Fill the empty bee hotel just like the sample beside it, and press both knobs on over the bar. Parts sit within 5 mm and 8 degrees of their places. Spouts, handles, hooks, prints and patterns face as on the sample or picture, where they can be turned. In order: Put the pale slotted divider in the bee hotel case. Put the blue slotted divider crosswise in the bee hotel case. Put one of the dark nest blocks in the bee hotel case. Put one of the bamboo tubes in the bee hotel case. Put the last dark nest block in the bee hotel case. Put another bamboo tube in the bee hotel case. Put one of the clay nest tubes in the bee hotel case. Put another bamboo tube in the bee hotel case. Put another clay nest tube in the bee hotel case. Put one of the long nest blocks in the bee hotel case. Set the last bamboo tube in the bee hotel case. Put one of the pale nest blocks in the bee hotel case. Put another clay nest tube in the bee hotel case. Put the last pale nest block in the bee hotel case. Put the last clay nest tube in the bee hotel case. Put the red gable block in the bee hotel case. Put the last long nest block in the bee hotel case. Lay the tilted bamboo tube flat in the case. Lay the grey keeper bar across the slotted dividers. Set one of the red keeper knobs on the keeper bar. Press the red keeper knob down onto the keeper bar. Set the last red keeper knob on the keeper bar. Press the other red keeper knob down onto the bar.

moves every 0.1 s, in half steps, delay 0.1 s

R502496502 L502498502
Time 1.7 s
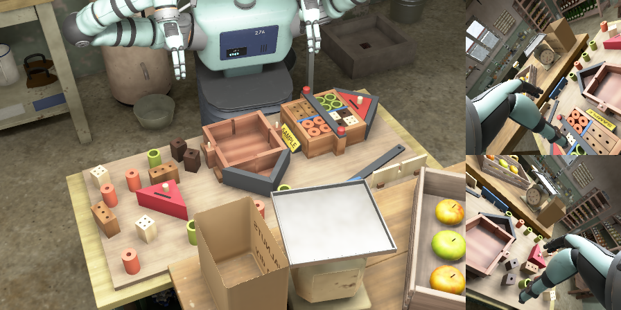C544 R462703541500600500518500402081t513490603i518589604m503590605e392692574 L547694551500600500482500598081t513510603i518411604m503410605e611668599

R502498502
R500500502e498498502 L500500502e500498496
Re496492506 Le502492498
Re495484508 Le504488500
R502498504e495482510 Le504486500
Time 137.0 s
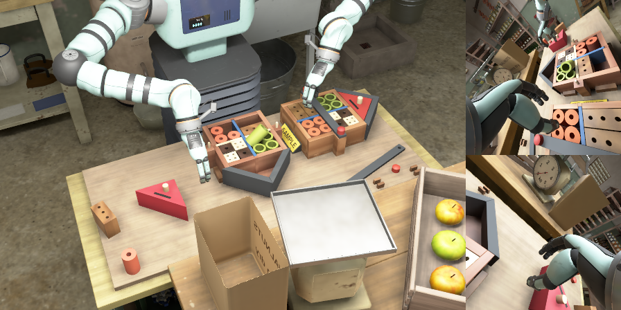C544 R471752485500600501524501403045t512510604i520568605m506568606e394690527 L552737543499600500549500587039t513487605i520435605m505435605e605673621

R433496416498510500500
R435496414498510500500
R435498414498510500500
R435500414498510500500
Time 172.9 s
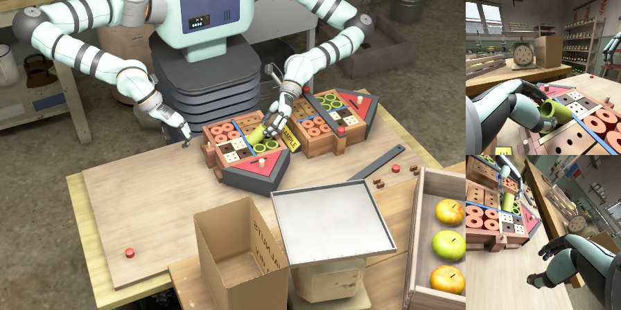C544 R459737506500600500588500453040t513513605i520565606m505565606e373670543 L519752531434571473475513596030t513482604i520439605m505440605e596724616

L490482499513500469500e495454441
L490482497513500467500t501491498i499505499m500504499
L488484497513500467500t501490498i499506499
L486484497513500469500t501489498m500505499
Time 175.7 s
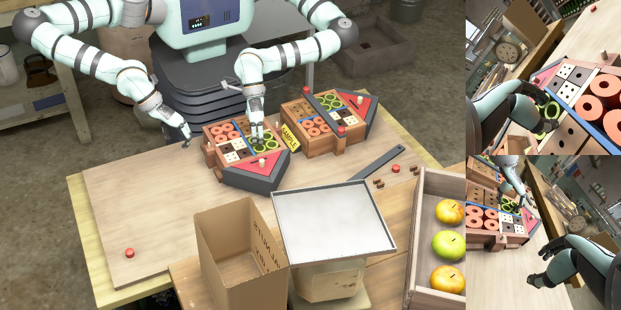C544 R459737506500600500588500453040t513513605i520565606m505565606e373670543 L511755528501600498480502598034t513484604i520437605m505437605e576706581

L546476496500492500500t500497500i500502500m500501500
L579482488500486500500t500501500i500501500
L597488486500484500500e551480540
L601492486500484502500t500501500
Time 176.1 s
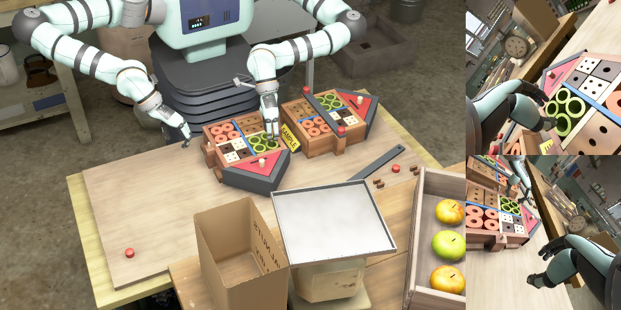C544 R459737506500600500588500453040t513513605i520565606m505565606e373670543 L526752526501600498472502596032t513483604i520438605m505438605e584702587

L601494486500484500500
L601496486500484500500
L601496486500484500500
L599496486500484500500
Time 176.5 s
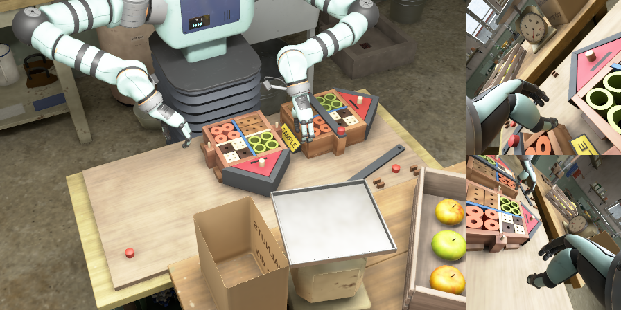C544 R459737506500600500588500453040t513513605i520565606m505565606e373670543 L546752522501600499462501592033t513483604i520438605m505438605e591700594

L599498486500484500500
L601502486500484500500
L601506486500484500500
L599510486500482500500
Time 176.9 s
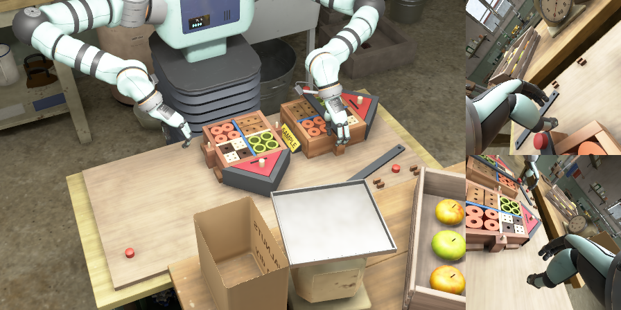C544 R459737506500600500588500453040t513513605i520565606m505565606e373670543 L568752519500600500451500587033t513483604i520438605m505438605e597699602

L597518486500484500500
L591528487500486500500e502508504
L581542488500486500500
L565552491498488500500
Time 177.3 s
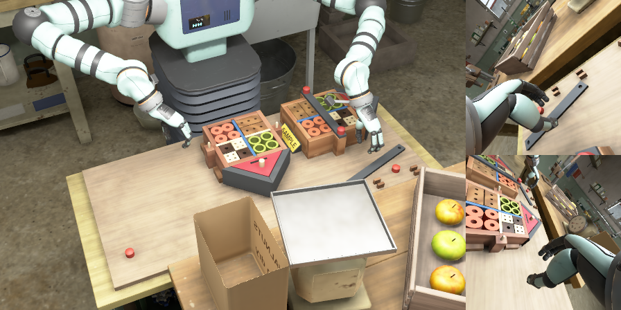C544 R459737506500600500588500453040t513513605i520565606m505565606e373670543 L591759515499600501440499580033t513483604i520438605m505438605e599701605

L539548495498494498500
L514536499
L500520502
hold
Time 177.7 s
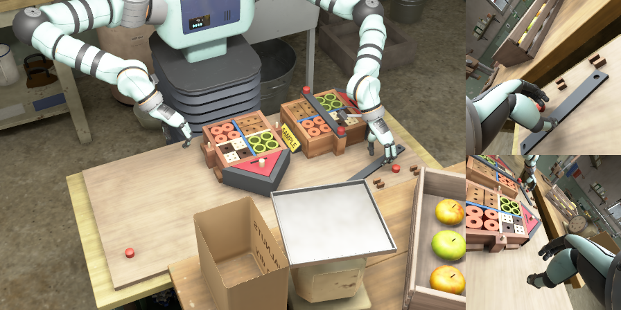C544 R459737506500600500588500453040t513513605i520565606m505565606e373670543 L597768514500600500438500578033t513483604i520438605m505438605e597705604

L498498502
hold
L500498502
hold
L500498502
L500508502500498500500
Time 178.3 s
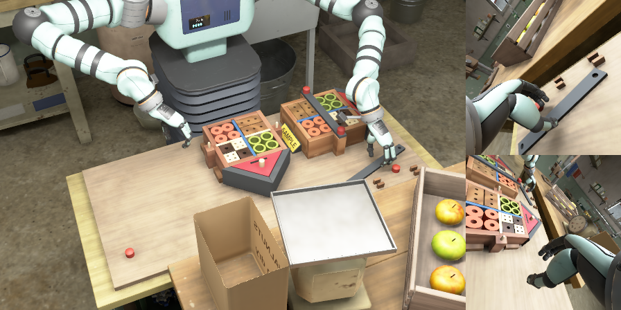C544 R459737506500600500588500453040t513513605i520565606m505565606e373670543 L596769514500600500438500578033t513483604i520438605m505438605e597706604

L498520502t500497500i500502500m500502500
L498524502t500495500i500505500m500505500
L498522502t500495500
L500514504t500495500i500505500m500505500
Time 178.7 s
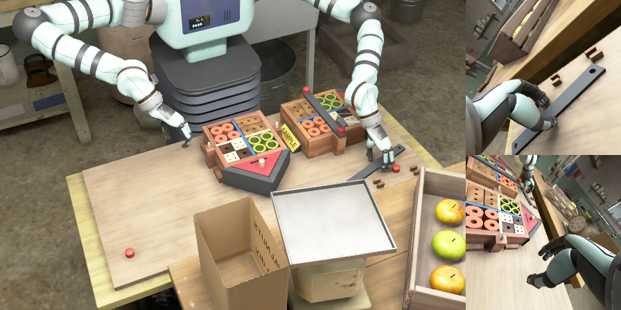C544 R459737506500600500588500453040t513513605i520565606m505565606e373670543 L596774514500600500437500578025t513480605i520442605m505442605e596709603

Lt500496500i500505500m500505500
L500498502t500495500i500505500m500505500
Lt500499500i500501500m500501500
Lt500494498i499502499m500501499
Lt501489497i499503498m500503498
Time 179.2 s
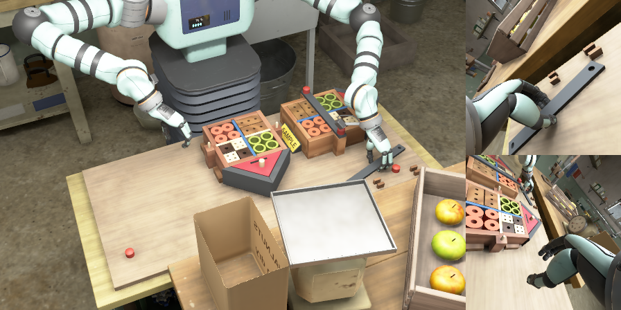C544 R459737506500600500588500453040t513513605i520565606m505565606e373670543 L596774514500600500437500578021t513479605i520445606m505445606e596709603

L500496502t501488496i499505498m500504498
L500482502t501488497m500505498
L498462502
L492434503t501490498i500506499
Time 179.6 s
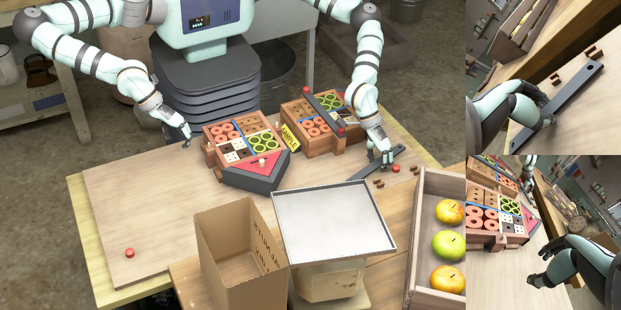C544 R459737506500600500588500453040t513513605i520565606m505565606e373670543 L596772514500600500437500578020t513477604i520445605m506445605e596708604

L479412506500502500500e512454503
L455412512500504500500e510454501
L428426516500506500500e504464494
L412446517502508502500
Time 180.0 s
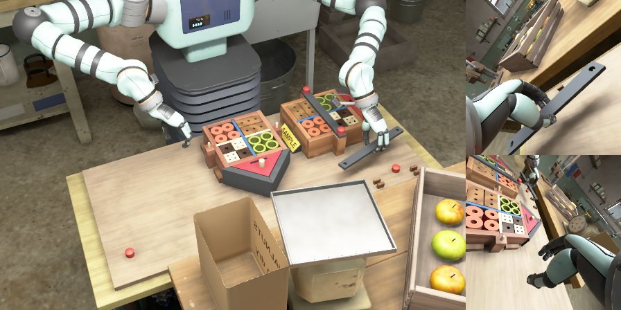C544 R459737506500600500588500453040t513513605i520565606m505565606e373670543 L587754516500600499439501580020t513477604i521445605m506445605e599698605

L404460518502510502500
L398472520500510500500
L396480520500510500500
L394486522502510500500
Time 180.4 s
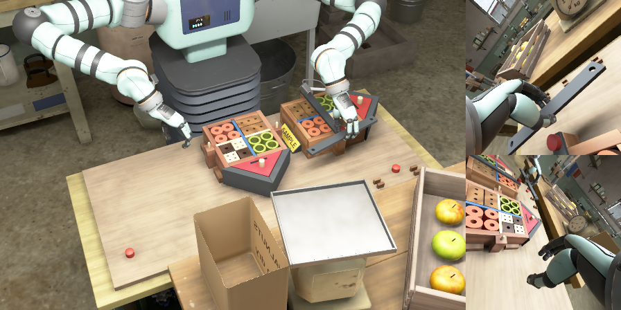C544 R459737506500600500588500453040t513513605i520565606m505565606e373670543 L568748519500600499445501583020t513477604i521445605m506445605e598696602

L394490522502510500500
L396496522502510502500
L396498520500510502500
L396498522500508500500
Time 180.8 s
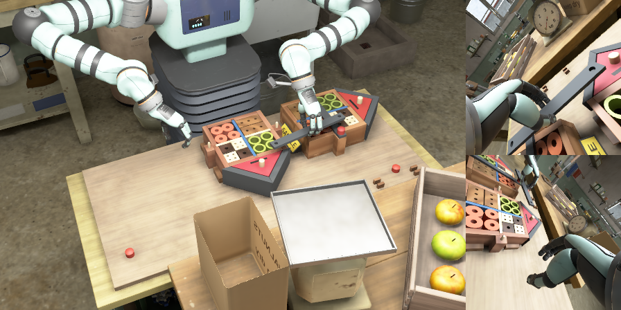C544 R459737506500600500588500453040t513513605i520565606m505565606e373670543 L545747523500600500451500587020t513477604i521445605m506445605e592696594

L396498522500510500500
L396500522500510502500
L396500522500510502500
L400502520502510500500
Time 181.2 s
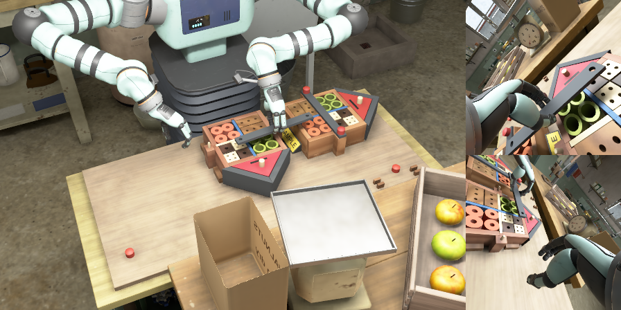C544 R459737506500600500588500453040t513513605i520565606m505565606e373670543 L519747528500600500458500591020t513477604i521445605m506445605e578698580

L408506519502508500500
L430506516500506502500
L459508513500504502500
L483506507
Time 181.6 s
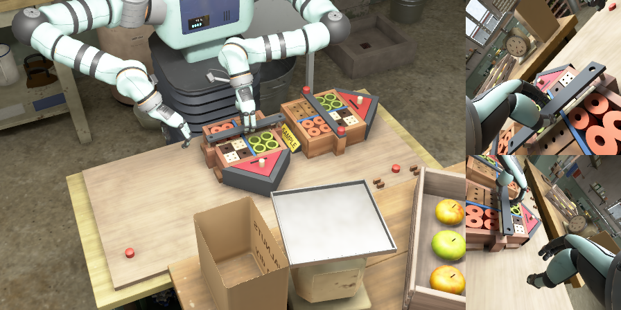C544 R459737506500600500588500453040t513513605i520565606m505565606e373670543 L504749531500600500462500593020t513477604i521445605m506445605e568698574

hold
L502498502
hold
hold
L502502502496500500500
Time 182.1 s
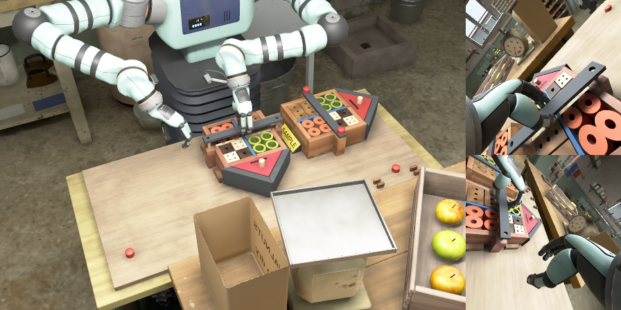C544 R459737506500600500588500453040t513513605i520565606m505565606e373670543 L502750531500600500463499593020t513477604i521445605m506445605e566699573

L502506504494498500500
L502508504
L502510504496498500500
L502510504t502489497
